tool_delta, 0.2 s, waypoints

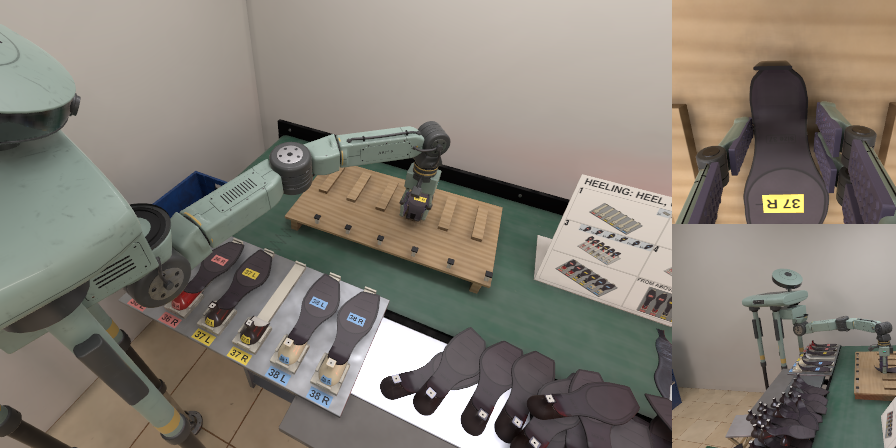R 259 711 780, 0 100 0, -91 0 42, 50. Base. Camera 783, 2 70 71, 100 -3 0

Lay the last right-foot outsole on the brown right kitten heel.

R500500500500500500480
